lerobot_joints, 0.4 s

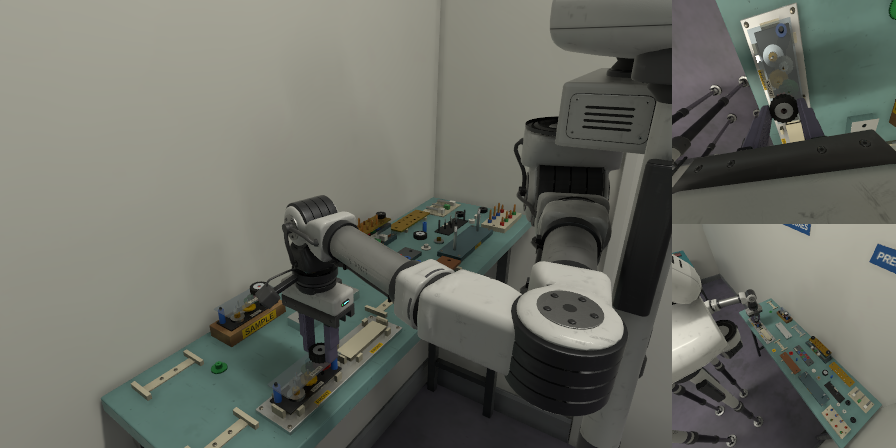R joints -110 86 88 126 93 94 74, 506 285 873, 1 0 -100, 100 0 1, 37. Torso joints 621. Base. Camera 85 733 1347, 59 -71 -39, -78 -62 -5
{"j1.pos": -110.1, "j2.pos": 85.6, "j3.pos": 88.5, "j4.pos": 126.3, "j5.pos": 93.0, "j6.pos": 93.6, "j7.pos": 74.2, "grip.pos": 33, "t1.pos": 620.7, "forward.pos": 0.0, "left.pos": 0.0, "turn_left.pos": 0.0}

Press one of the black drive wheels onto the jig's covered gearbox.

{"j1.pos": -110.1, "j2.pos": 85.3, "j3.pos": 89.1, "j4.pos": 126.3, "j5.pos": 93.5, "j6.pos": 93.3, "j7.pos": 74.2, "grip.pos": 24, "t1.pos": 620.6, "forward.pos": -0.1, "left.pos": -0.2, "turn_left.pos": 0.0}
